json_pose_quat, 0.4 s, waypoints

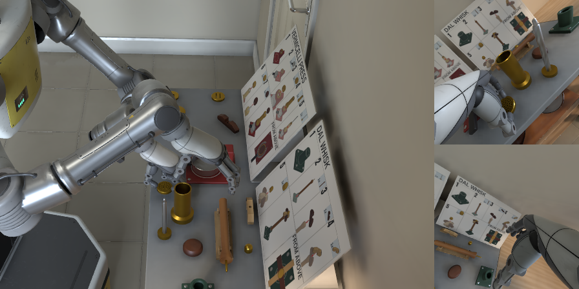R 663 -301 343, 0 0 -100, 100 0 0, 104, tips 9 -10 133, 25 112 135, 7 113 135, -11 113 131. L 518 -67 33, 0 0 -100, -100 0 0, 22, tips 15 -24 122, 17 -76 123, 7 -48 69, -11 -45 61. Camera 816 -1324 1397, -9 73 -68, 98 17 5
{"right": {"position": [0.663, -0.301, 0.343], "rotation": [0.001, -0.707, -0.707, 0.001], "gripper": 0.104, "thumb": [0.009, -0.010, 0.133], "index": [0.025, 0.112, 0.135], "middle": [0.007, 0.113, 0.135], "ring": [-0.011, 0.113, 0.131]}, "left": {"position": [0.518, -0.067, 0.033], "rotation": [0.000, -0.707, 0.708, 0.002], "gripper": 0.022, "thumb": [0.015, -0.024, 0.122], "index": [0.017, -0.076, 0.123], "middle": [0.007, -0.048, 0.069], "ring": [-0.011, -0.045, 0.061]}}

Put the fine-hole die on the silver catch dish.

{"right": {"rotation": [0.000, -0.707, -0.707, 0.001]}, "left": {"position": [0.531, -0.049, 0.053], "gripper": 0.008, "thumb": [0.016, -0.035, 0.120], "index": [0.019, -0.067, 0.120], "middle": [0.007, -0.048, 0.068], "ring": [-0.011, -0.046, 0.061]}}
